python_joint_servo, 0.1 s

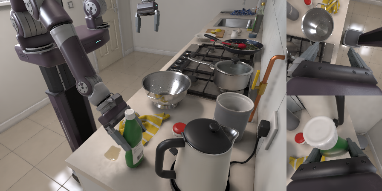R joints 14 26 77 49 154 18 17, 583 -287 124, 70 -3 -71, -5 -100 0, 77. L joints 21 17 -6 133 37 43 41, 370 207 332, 13 -39 -91, -99 -4 -13, 94. Torso joints 921. Camera 824 -604 553, -44 71 -56, 87 49 -6
right.servo_j([0.242, 0.460, 1.339, 0.852, 2.682, 0.311, 0.305])
right.gripper.move(0.077)
left.servo_j([0.362, 0.300, -0.109, 2.325, 0.649, 0.752, 0.712])
left.gripper.move(0.094)
torso.move(0.921)

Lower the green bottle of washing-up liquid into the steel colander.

right.servo_j([0.240, 0.337, 1.317, 0.955, 2.628, 0.277, 0.363])
right.gripper.move(0.067)
left.servo_j([0.365, 0.297, -0.109, 2.329, 0.650, 0.752, 0.709])
